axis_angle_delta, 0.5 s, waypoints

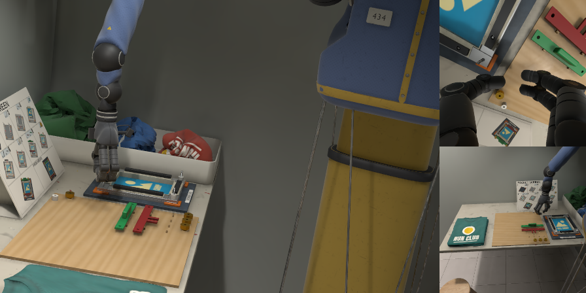R 320 -735 80, 5 6 -100, 69 72 7, 26, tips 0 -25 159, 15 24 160, -15 24 161. Camera 2032 233 803, -90 -33 -28, -38 91 15

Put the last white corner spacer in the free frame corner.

position: 7.5 -9.7 -1.9; rotation: -0.02 -0.01 -1.00 14.2; gripper: 2.6; thumb: 0.0 0.0 0.0; index: 0.0 0.0 0.0; middle: 0.0 0.0 0.0
